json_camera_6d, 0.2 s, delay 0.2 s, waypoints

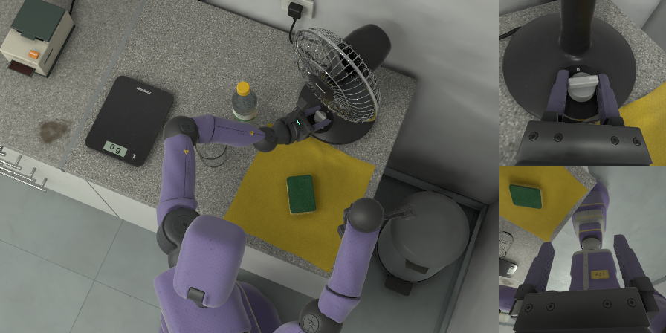R 217 139 1520, 3 29 96, 38 88 -28, 68. L 180 -128 1898, 80 -35 49, 51 82 -26, 31. Camera 2708, -3 -29 -96
{"right": {"position": [0.217, 0.139, 1.520], "rotation": [0.925, -0.372, 0.085, 0.380, 0.882, -0.278], "gripper": 0.068}, "left": {"position": [0.180, -0.128, 1.898], "rotation": [0.309, -0.458, -0.834, 0.514, 0.818, -0.259], "gripper": 0.031}}

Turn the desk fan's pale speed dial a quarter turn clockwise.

{"right": {"position": [0.217, 0.140, 1.520], "rotation": [0.925, -0.372, 0.083, 0.380, 0.883, -0.277], "gripper": 0.068}, "left": {"position": [0.179, -0.129, 1.898], "rotation": [0.318, -0.446, -0.837, 0.477, 0.838, -0.265], "gripper": 0.021}}
